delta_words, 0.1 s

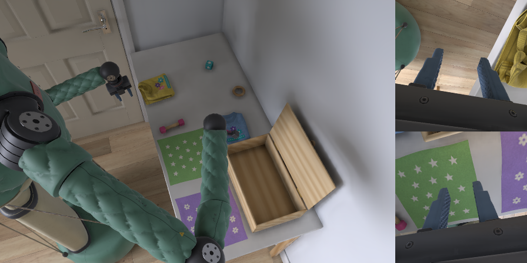R 56 1203 614, 0 100 0, 29 0 -96, 33. L -379 1321 993, 14 99 6, 91 -15 38, 50. Base. Camera 2155, -1 86 51, 100 1 0

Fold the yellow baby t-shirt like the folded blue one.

R right 0 L right 7 up 11 near 7 tipaway 1 tipright 3 B500500500
